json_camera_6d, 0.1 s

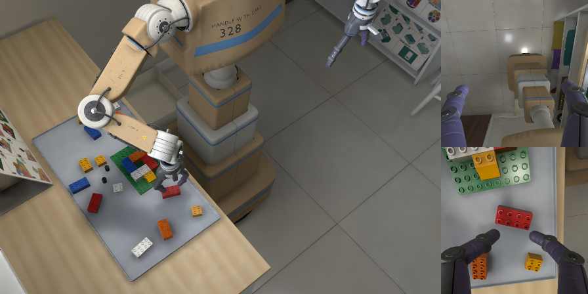R -162 131 1559, -5 54 84, 89 -36 28, 40, tips 0 -29 146, 0 29 146. L 371 -277 1365, -6 54 84, -78 50 -37, 126, tips 0 75 146, 0 -74 147. Base. Camera 1458, 6 -54 -84
{"right": {"position": [-0.162, 0.131, 1.559], "rotation": [-0.455, -0.762, 0.461, 0.889, -0.359, 0.285], "gripper": 0.040, "thumb": [0.000, -0.029, 0.146], "index": [0.000, 0.029, 0.146]}, "left": {"position": [0.371, -0.277, 1.365], "rotation": [0.622, 0.677, -0.393, -0.781, 0.499, -0.375], "gripper": 0.126, "thumb": [0.000, 0.075, 0.146], "index": [0.000, -0.074, 0.147]}, "base": [0.000, 0.000, 0.000]}

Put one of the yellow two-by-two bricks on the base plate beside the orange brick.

{"right": {"position": [-0.112, 0.167, 1.545], "rotation": [-0.319, -0.809, 0.495, 0.946, -0.238, 0.220], "gripper": 0.040, "thumb": [0.000, -0.029, 0.146], "index": [0.000, 0.029, 0.146]}, "left": {"position": [0.371, -0.277, 1.365], "rotation": [0.622, 0.678, -0.393, -0.781, 0.499, -0.376], "gripper": 0.126, "thumb": [0.000, 0.075, 0.146], "index": [0.000, -0.074, 0.147]}, "base": [0.000, 0.000, 0.000]}
